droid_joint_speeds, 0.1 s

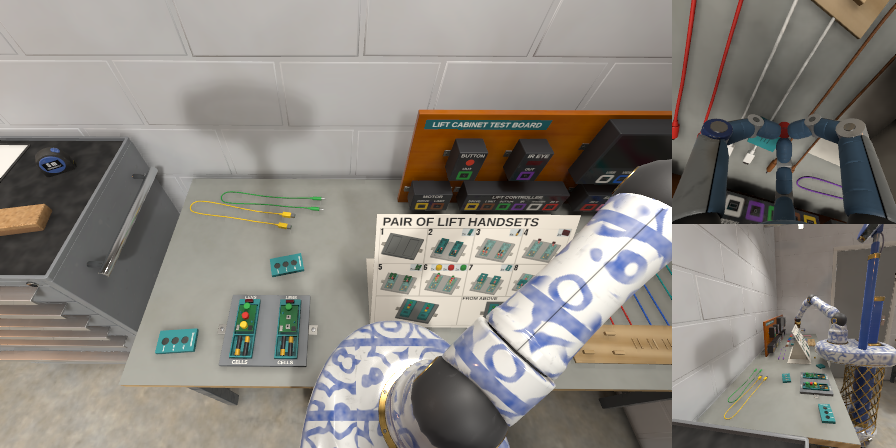R joints 50 54 -4 81 6 45 -146, 391 -437 56, 1 0 -100, 2 100 0, 10, tips 0 -13 132, 12 7 132, -12 7 132. Torso joints 580. Base. Camera 12 151 794, 58 0 -82, 0 -100 0

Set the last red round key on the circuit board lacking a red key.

[0.00, -0.42, 0.00, -0.01, -0.07, 0.44, 0.05, 1.00, 0.000, 0.000, 0.000, 0.000, 0.000, 0.000, 0.013, 0.000, 0.001, -0.002, 0.000, 0.000, 0.00]
